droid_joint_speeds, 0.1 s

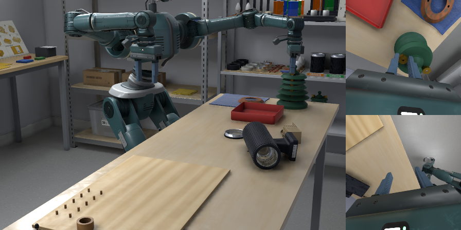R joints 131 67 -124 94 -75 94 103, 443 -409 989, 0 0 -100, -99 -17 0, 61. L joints 107 49 -109 68 103 -88 55, 549 384 931, -1 -1 -100, -63 78 0, 24. Torso joints 315. Base. Camera 1691 -1503 1311, -69 67 -27, 70 71 -1

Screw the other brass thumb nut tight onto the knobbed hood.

[0.00, -0.01, 0.00, -0.01, 0.00, 0.00, 0.00, 0.45, -0.13, 0.03, 0.21, 0.00, -0.14, -0.04, -2.28, 1.00, 0.000, 0.000, 0.000, 0.00]
